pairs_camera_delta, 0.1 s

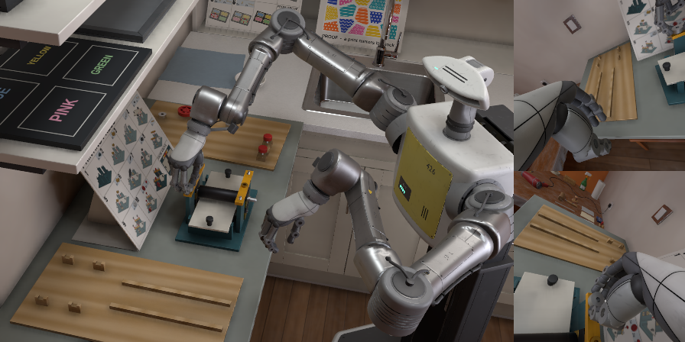R -184 39 1752, -4 79 61, -58 48 -66, 18, tips 16 34 133, 26 69 135, 6 68 134, -11 45 63. L 58 164 1542, -6 79 61, 95 -13 27, 30, tips 15 -28 134, 25 -74 135, 7 -73 135, -11 -74 131. Base. Camera 1235, 6 -80 -60

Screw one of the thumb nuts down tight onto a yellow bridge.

R: position x=+1 y=+0 z=+0 rotation rx=-1.0 ry=+16.0 rz=+12.8 grip=-14 thumb thumb_x=+2 thumb_y=+18 thumb_z=-7 index index_x=-2 index_y=-10 index_z=-3 middle middle_x=+0 middle_y=-7 middle_z=-3 ring ring_x=+0 ring_y=+1 ring_z=-3 | L: position x=+0 y=+0 z=+0 grip=-1 thumb thumb_x=+0 thumb_y=+0 thumb_z=+0 index index_x=-1 index_y=-1 index_z=+0 middle middle_x=+0 middle_y=+1 middle_z=+0 ring ring_x=+0 ring_y=+0 ring_z=+0 | base forward=+0 left=+0 turn_left=+0.0
